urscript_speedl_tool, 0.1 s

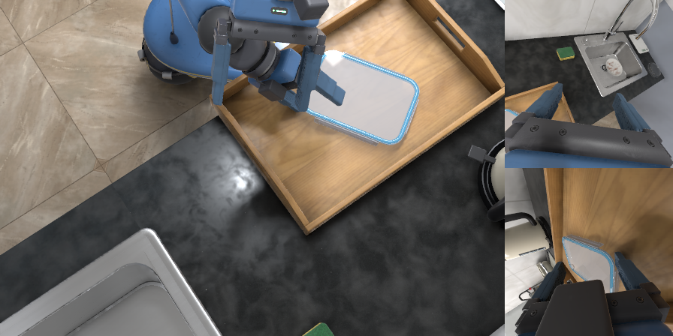R 101 857 382, 71 66 -23, -63 75 21, 94. L 1 576 263, -15 71 -69, -98 -21 0, 94. Camera 919, -2 96 28, 100 2 0

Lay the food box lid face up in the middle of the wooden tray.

speedl(in_tool([-0.005, 0.004, -0.046, 0.00, 0.00, 0.00]), a=5) # right
rq_move(0) # right
speedl(in_tool([0.000, 0.000, 0.000, 0.00, 0.00, 0.00]), a=5) # left
rq_move(0) # left
